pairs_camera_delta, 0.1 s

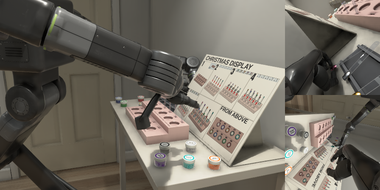R 127 21 640, 77 37 52, -47 -23 85, 12, tips 15 28 124, 15 66 126, 6 44 74, -10 41 65, -22 39 59. L 257 64 1135, 5 98 20, -16 -19 97, 9, tips 18 -30 106, 18 -64 108, 7 -43 75, -9 -40 66, -22 -39 59. Base. Camera 367, 0 -96 -26

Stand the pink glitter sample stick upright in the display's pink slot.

R: position x=+0 y=+0 z=+0 grip=-1 index index_x=+0 index_y=+0 index_z=+0 middle middle_x=+0 middle_y=+0 middle_z=+0 ring ring_x=+0 ring_y=+0 ring_z=+0 little little_x=+0 little_y=+0 little_z=+0 | L: position x=+0 y=+0 z=+0 grip=-1 thumb thumb_x=+0 thumb_y=+0 thumb_z=+0 index index_x=+0 index_y=+0 index_z=+0 middle middle_x=+0 middle_y=+0 middle_z=+0 ring ring_x=+0 ring_y=+0 ring_z=+0 little little_x=+0 little_y=+0 little_z=+0 | base forward=+0 left=+0 turn_left=+0.0
